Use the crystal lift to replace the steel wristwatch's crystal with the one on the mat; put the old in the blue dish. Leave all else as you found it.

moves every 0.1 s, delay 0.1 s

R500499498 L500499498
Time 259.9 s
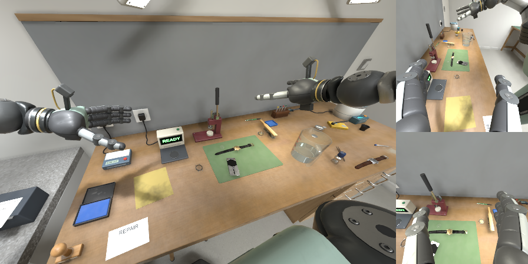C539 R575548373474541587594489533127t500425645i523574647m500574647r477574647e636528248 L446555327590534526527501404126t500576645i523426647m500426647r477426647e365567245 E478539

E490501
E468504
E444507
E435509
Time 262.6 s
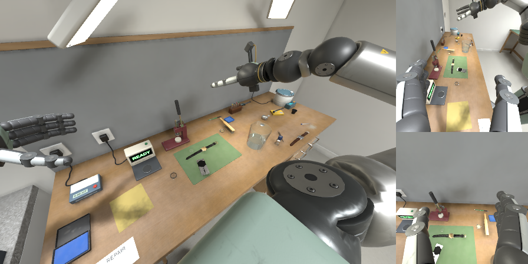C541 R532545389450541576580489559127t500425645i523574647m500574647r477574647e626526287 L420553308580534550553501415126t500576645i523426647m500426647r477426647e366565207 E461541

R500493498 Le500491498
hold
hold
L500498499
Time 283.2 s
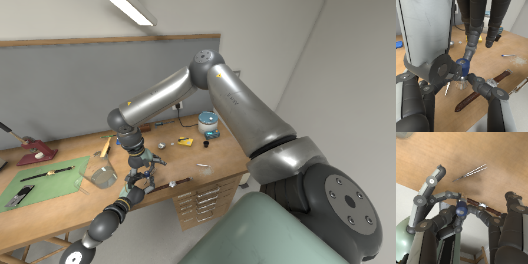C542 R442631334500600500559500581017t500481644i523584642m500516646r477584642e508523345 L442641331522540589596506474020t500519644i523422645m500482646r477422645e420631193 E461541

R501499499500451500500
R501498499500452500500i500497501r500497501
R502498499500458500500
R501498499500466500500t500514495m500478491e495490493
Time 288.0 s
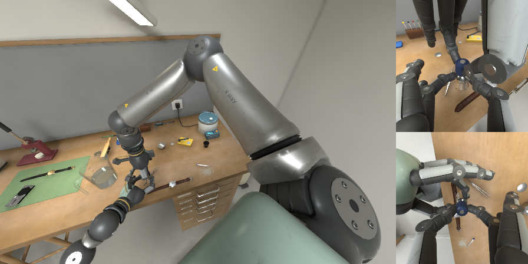C542 R442631334500600500465500594017t500482644i523587641m500516646r477578645e505516340 L442641332522540589596506474020t500519644i523422645m500482646r477422645e420631193 E461541

R501498499500500500500t500510496i500501500m500485494
Rt500499500m500499500r500501500
R501499499m500501500
R502499499500502500500i500500501
R505499499500508500500t500499500i500498501r500499500 L505499500500501500500
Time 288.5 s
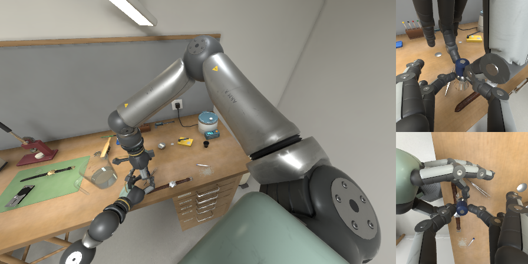C542 R442631334500600500465500594021t500480645i523587641m500518647r477579644e505516340 L442641332522540589596506474020t500519644i523422645m500482646r477422645e420631193 E461541

R509499500500517500500i500499500m500500499r500499500 L509499500500503500500
R515499500500529500500t500495500i500501499m500504500r500501499 L514499500500504500500
R520499500500539500500t500493500i500506496m500507500r500512494 L519499500500505500500
R522499500500544500500t500495500i500512492r500517491 L522499501500506500500
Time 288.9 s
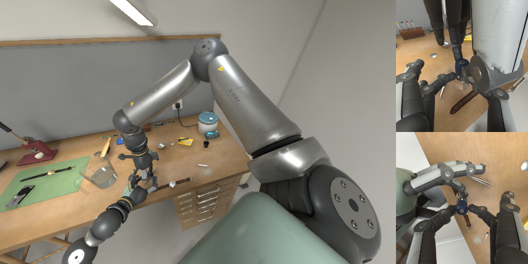C542 R447631334500600500499500600026t500477645i523583644m500521646r477579644e509517343 L446641332526540588595506469020t500519644i523422645m500482646r477422645e420631194 E461541

R524500500500549500500i500518487m500503500r500514492 L524499501500506500500
R524500500500550500500i500515489r500511492e521508511 L524499500500506500500
R524499500499550500500i500508494r500507494e522506509 L523499500500506500500
R524499500499551500500i500504496r500506494 L523499500500506500500
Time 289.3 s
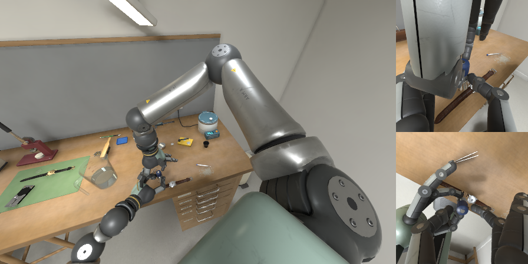C542 R457631334500600500566500575034t500474645i523599633m500525646r477597634e518521348 L456641332534540585592506461020t500519644i523422645m500482646r477422645e421632197 E461541

R522500500500550500500i500503497r500504496 L522500500500506500500
R519502500500550500500 L519501500501506500500
R515504499500549500500e513510506 L515503500500504500500
R509506499500545499500e505509504 L508505500500502500500
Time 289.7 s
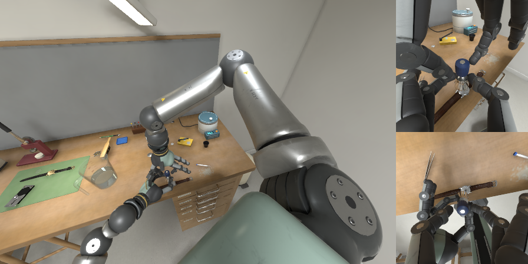C542 R466631335500600500600500508034t500474645i523602630m500525646r477602629e528525352 L465642332541540582588506453020t500519644i523422645m500482646r477422645e422632201 E461541

R503507499500539499500e500510503 L503506499
R500505498500527500500e499508502 L500506498
R500503498500517500500e498505501 L500503498
R500501499500508500500
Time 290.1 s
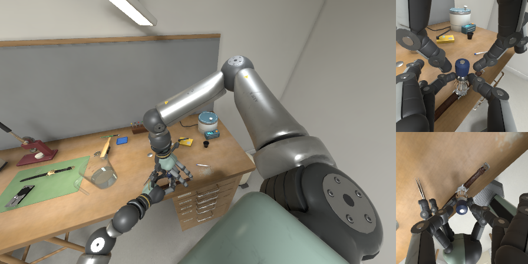C542 R467634334500600500592500461034t500474645i523602629m500525646r477602629e530529353 L467644333542540581588505452020t500519644i523422645m500482646r477422645e423633201 E461541

hold
hold
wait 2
L499499499
R500499498
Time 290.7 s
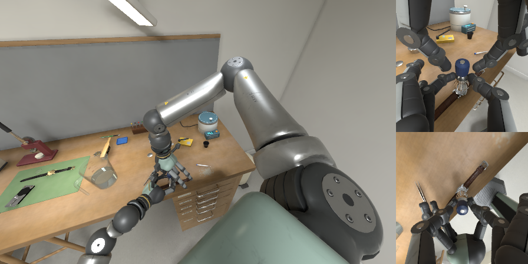C542 R467635335500600500589500455034t500474645i523602629m500525646r477602629e530529354 L467645333542540581588505452020t500519644i523422645m500482646r477422645e424633201 E461541

hold
hold
hold
R501501499500491500500 L500500499
R501502499500481500500 L500502499
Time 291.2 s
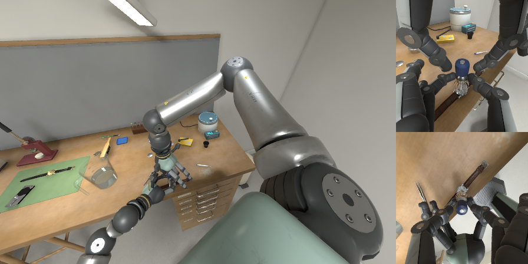C542 R467635334500600500590500456034t500474645i523602629m500525646r477602629e530529354 L466645333542540582588506452020t500519644i523422645m500482646r477422645e423633201 E461541

R500503500500469500500 L501503499
R500504500501458500500 L501504499
R501505499501452500500e495495498 L501505500
R501506499500448500500e494493497 L501506500
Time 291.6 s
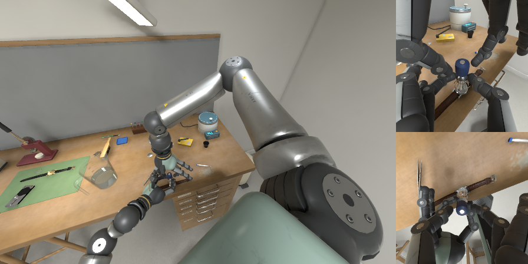C542 R467637335500600500600500508034t500474645i523602629m500525646r477602629e529529353 L466647333542540582588506452020t500519644i523422645m500482646r477422645e424633200 E461541

R501506500500447500500e494494497 L501505499
R501506500500446500500e495495498 L500506499499500499500
R501505500500447500500e499504501 L500506499
R500505499501448501500e500507502 L500505500500500500500
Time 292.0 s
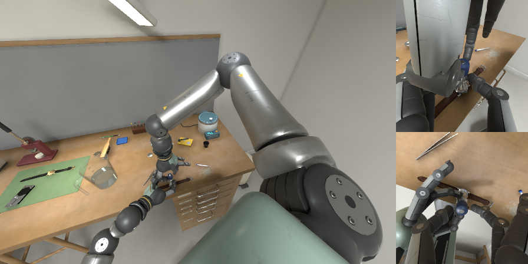C542 R468640335501600500563500577034t500474645i523602629m500525646r477602629e527526352 L466650333542540581588504452020t500519644i523422645m500482646r477422645e424633200 E461541

R501505500501452501500 L501505500
R501504499500459500500 L501504499
R501503499500469500500 L501503499
R500501499500481500500 L500501499
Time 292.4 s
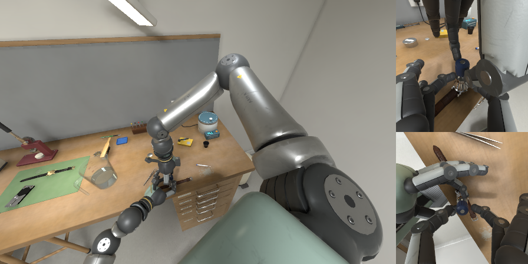C542 R468642335500600500500500600034t500474645i523602629m500525646r477602629e526527352 L467652333542541581588505452020t500519644i523422645m500482646r477422645e425633200 E461541

R500500499500491500500
hold
hold
hold
L500500499
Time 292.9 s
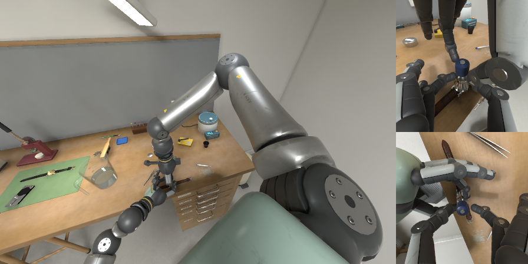C542 R468643335500600500488500599034t500474645i523602629m500525646r477602629e526527352 L467653333542540581588505452020t500519644i523422645m500482646r477422645e425633200 E461541

R500500499
R500501499 L500500499
R501502499 L500501499
R501502499 L501502499
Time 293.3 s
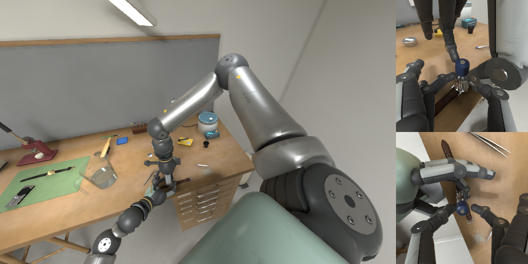C542 R468643335500600500488500599034t500474645i523602629m500525646r477602629e526527352 L467653333542540581588505452020t500519644i523422645m500482646r477422645e425633200 E461541

R500501499 L501502499
R500501499 L500501499
R500502499 L500501499
L500502499
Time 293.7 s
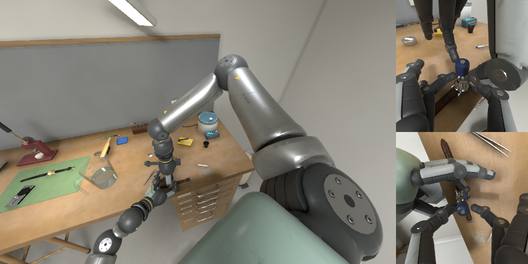C542 R468644336500600500488500599034t500474645i523602629m500525646r477602629e525528352 L467654334542540581588505452020t500519644i523422645m500482646r477422645e425633200 E461541

R500498499 L500499499
hold
hold
hold
hold
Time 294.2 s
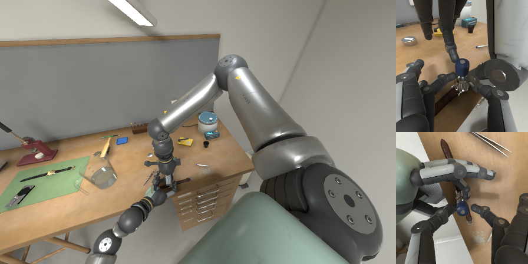C542 R468644336500600500488500599034t500474645i523602629m500525646r477602629e525528352 L467654334542540581588505452020t500519644i523422645m500482646r477422645e425633200 E461541

hold
R500500499t500501500m500498500 L500500499
R500501500t500504500m500495500
R500500499
Rt500504500m500496500
R501499498t500504500m500496500
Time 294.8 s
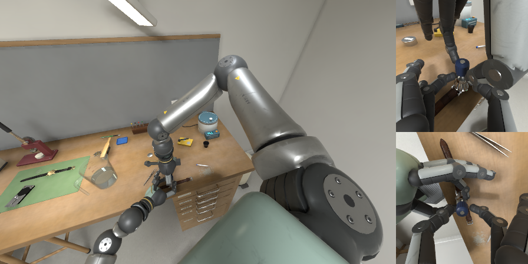C542 R468644336500600500488500599028t500476645i523602629m500521646r477602629e525528352 L467654334542540581588505452020t500519644i523422645m500482646r477422645e425633200 E461541

Rt500504500m500496500
Rt500504500m500501500
R501500499t500501500m500496499
Rt500507497i500497503m500486495r500498502
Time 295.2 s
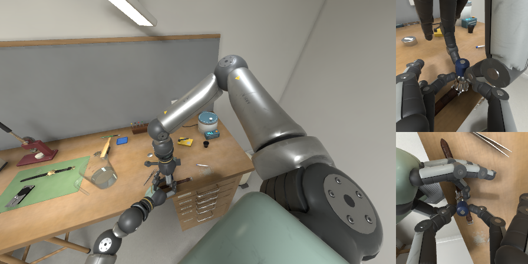C542 R468644336500600500488500599022t500481645i523602629m500520647r477602629e525528352 L467654334542540581588505452020t500519644i523422645m500482646r477422645e425633200 E461541

R500499499501503500500t500513494i500494505m500476489r500496504
R500499499500516500500t500517492i500494505m500471486r500494505
R500499499500532500500i500494505m500473487r500494505
R500499499500542500500t500517493i500494505m500472487r500494505
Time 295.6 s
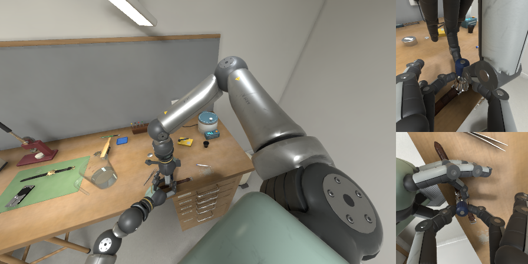C542 R468645336500600500505500600017t500482644i523597634m500517646r477598633e526529353 L467654334542540581588505452020t500519644i523422645m500482646r477422645e426633200 E461541

R500499499500547500500i500493505r500493505
R501499499500548500500r500493505e502508502
R501499499500548501500r500493504
R500499498500548501500i500496503r500493504
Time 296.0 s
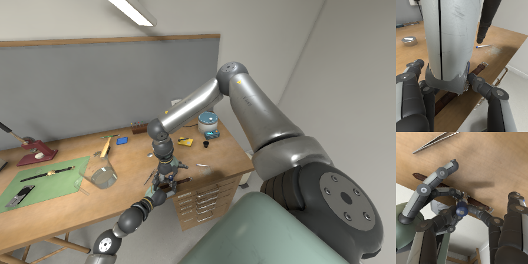C542 R468644336500600500569500572017t500482644i523590639m500516646r477590639e527533354 L467654334542540581588505452020t500519644i523422645m500482646r477422645e425633200 E461541

R500499498499549500500i500495503r500494504
R500499499499549500500i500497502r500494503e500508501
R500499499500549500500
R500499499500548500500
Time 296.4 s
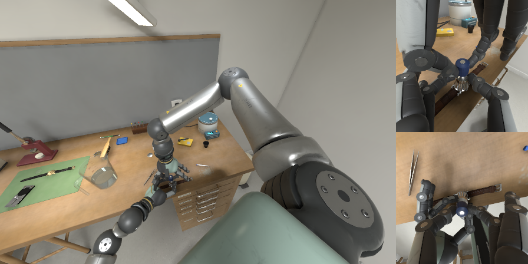C542 R468645336500600500600500506017t500482644i523586642m500516646r477582644e529537355 L467654334542540581588505452020t500519644i523422645m500482646r477422645e425633200 E461541

R501499499500548500500m500473487r500497501
R501499499500543501500e503505501
R501499499500534501500t500514495m500479491
R500499499500520500500t500505499m500493498r500501500
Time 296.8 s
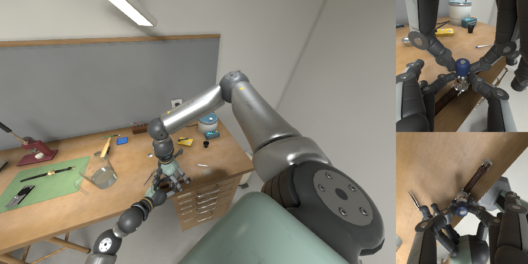C542 R468644336499600501581501442017t500482644i523586642m500516646r477579645e530540356 L467654334542540581588505452020t500519644i523422645m500482646r477422645e425633200 E461541

Rt500499500m500501500
hold
hold
Rt500500499m500501500
R501499499500498500500t500498500m500503500
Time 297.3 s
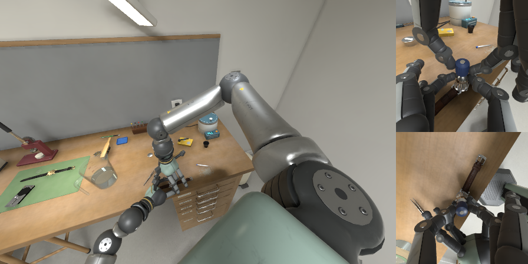C542 R468644336500600501574501433021t500480644i523586642m500518646r477580644e531541356 L467654334542540581588505452020t500519644i523422645m500482646r477422645e425633200 E461541

R501499499500485500500t500494500i500505496m500506500r500508496
R500500499500470500500t500493500i500509494r500513492
R500499499501460500500i500513491r500513492
R500499499501455500500t500498500i500510492r500512492e495492498
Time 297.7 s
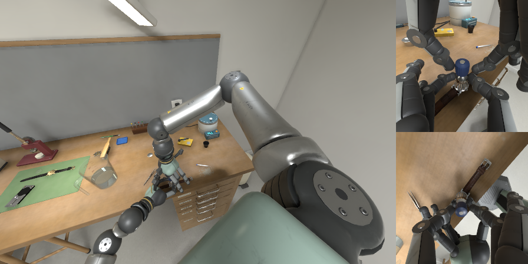C542 R468644336500600500588500452030t500475644i523590639m500523646r477587641e530540356 L467654334542540581588505452020t500519644i523422645m500482646r477422645e425633200 E461541

R500499498500455500500r500511492
R500499499500454500500i500504497
R500500499501453500500t500500501i500507494r500504496
R500499499501454500500r500503497e494490497
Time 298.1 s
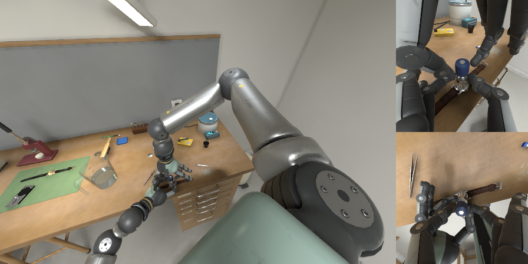C542 R468645336500600500598500519034t500473644i523597634m500524646r477600632e529537355 L467654334542540581588505452020t500519644i523422645m500482646r477422645e425633200 E461541

R501499499500455499500i500504496
R500499499500455500500t500501500i500501499m500499500
R500499499500460500500t500505500m500496501r500503497
R501499499501467500500
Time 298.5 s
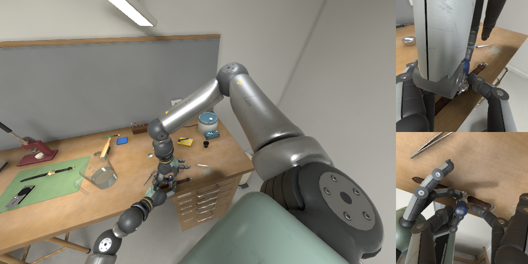C542 R468645336500600500569500572034t500473645i523602629m500524646r477600632e528533354 L467654334542540581588505452020t500519644i523422645m500482646r477422645e425633200 E461541

R500499499500481500500t500505500m500496500
R500499499500494500500t500505500m500494500
Rt500505500
Rt500503499m500495499
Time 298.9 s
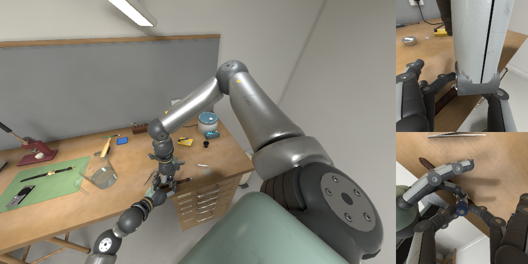C542 R468644336500600500536500593024t500478645i523603629m500519647r477599633e527532354 L467654334542540581588505452020t500519644i523422645m500482646r477422645e425633200 E461541

R500499499500500500500t500508497i500497503m500486495r500502499
Rt500515494i500494505m500476489r500499501
Rt500518492i500494505m500472486r500495504
Ri500494505m500474486r500493505
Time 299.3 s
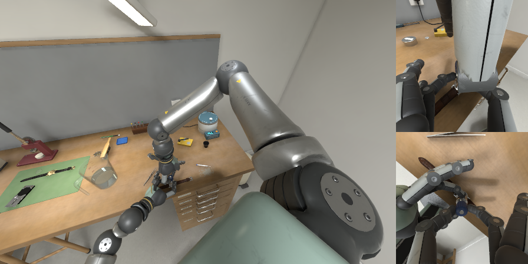C542 R468645336500600500536500593018t500481645i523600631m500517646r477599632e527532354 L467654334542540581588505452020t500519644i523422645m500482646r477422645e425633200 E461541

Rt500519492i500494505m500472486r500493505
Ri500494505m500471486r500493505
R500499498500502500500t500519492i500494504r500493504
R500499498500513500500
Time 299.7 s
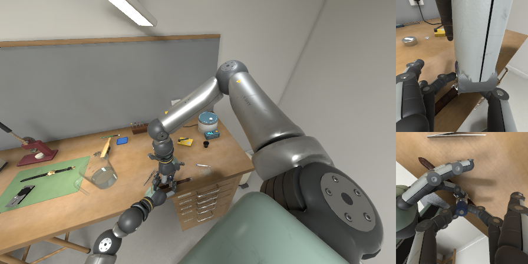C542 R468645336500600500536500593017t500482644i523592638m500516646r477590639e527532354 L467654334542540581588505452020t500519644i523422645m500482646r477422645e425633200 E461541

R500499499500525500500i500497502r500496502e501503501
R500499499500531500500i500496502r500495503
R500499499500532500500i500496502r500494503
R501499499500532501500
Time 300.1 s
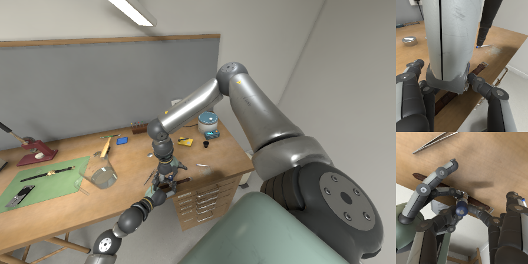C542 R468645336500600500568500573017t500482644i523586641m500516646r477583643e527533354 L467654334542540581588505452020t500519644i523422645m500482646r477422645e425633200 E461541

R501499499500531501500i500496502m500472486
R501499499500531500500i500496502r500497501e501503501
R500499499500531500500
R500499499500531500500i500496502
